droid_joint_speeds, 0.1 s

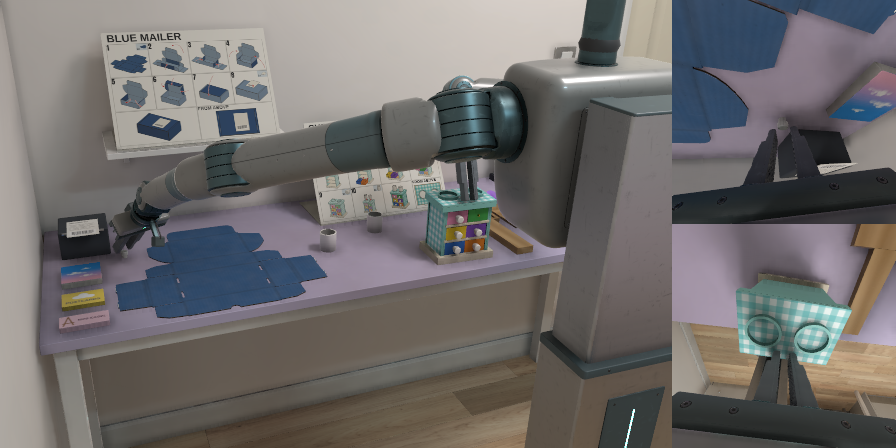R joints 79 21 -85 100 -78 97 80, 479 -35 177, -37 0 -93, 0 -100 0, 14. L joints 64 56 -93 39 -96 20 21, 746 796 33, 63 32 -71, -46 89 0, 23. Torso joints 764. Base. Camera -884 783 762, 87 -30 -39, -32 -95 1

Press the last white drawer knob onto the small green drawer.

[0.00, 0.00, 0.00, 0.00, 0.00, 0.00, 0.00, 0.89, -0.08, -0.07, 0.07, -0.14, 0.14, -0.03, -0.19, 0.82, 0.001, 0.000, 0.000, 0.00]
